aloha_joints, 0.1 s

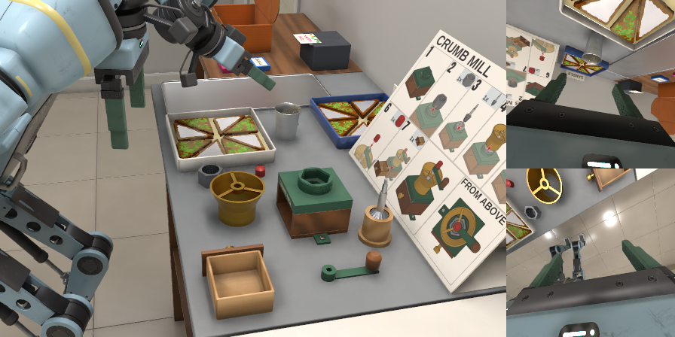R joints 155 67 -81 121 -57 115 -118, 354 -319 235, 0 0 -100, 0 -100 0, 110. L joints 154 3 -105 103 77 -100 -56, 530 24 162, 67 38 -64, -50 87 -1, 85. Torso joints 327. Base. Camera 516 -973 580, 1 84 -54, 100 1 4
[2.680, 0.057, -1.839, 1.790, 1.337, -1.740, -0.982, 0.77, 2.702, 1.175, -1.412, 2.112, -0.990, 2.011, -2.053, 1.00, 0.327, 0.000, 0.000, 0.000]

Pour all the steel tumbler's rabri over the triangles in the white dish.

done
